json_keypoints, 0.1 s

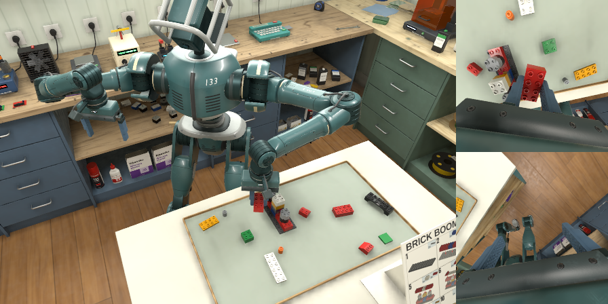R 345 -234 286, 0 0 -100, 0 -100 0, 110. L 400 266 120, 1 0 -100, 10 -99 0, 31. Base. Camera 1065 306 958, -71 -15 -68, -18 98 -2
{"right": {"points": [344.9, -234.1, 405.8, 344.9, -168.9, 285.9, 344.9, -298.9, 285.8]}, "left": {"points": [399.4, 265.9, 240.2, 402.9, 240.6, 120.2, 397.7, 291.2, 120.2]}, "base": [0.0, 0.0, 0.000]}

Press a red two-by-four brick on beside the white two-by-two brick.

{"right": {"points": [344.7, -233.9, 405.9, 344.8, -168.8, 285.9, 344.8, -298.8, 285.9]}, "left": {"points": [360.1, 281.5, 252.2, 366.0, 261.4, 132.2, 353.9, 301.4, 132.2]}}
